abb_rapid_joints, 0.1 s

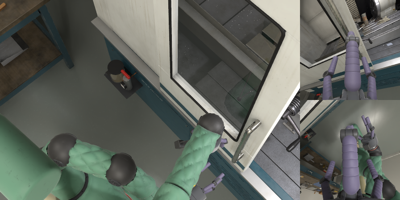R joints -15 -1 28 84 -20 75 21, 468 -163 1344, 0 0 -100, 0 -100 0, 102. L joints -59 46 52 76 59 -87 -25, 479 -227 1168, 100 0 0, 0 -100 0, 76. Torso joints 405. Camera 115 -399 2778, 21 32 -92, 75 -66 -6
T_ROB_R: MoveAbsJ [-14.6,-1.3,27.7,84.4,-20.1,75.3,20.8], vmax, fine, tool0;
T_ROB_R: g_MoveTo 101.9;
T_ROB_L: MoveAbsJ [-58.6,46.4,51.9,75.8,58.6,-86.9,-25.1], vmax, fine, tool0;
T_ROB_L: g_MoveTo 76.4;
Set_torso [405.0];

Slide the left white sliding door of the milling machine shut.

Stop;
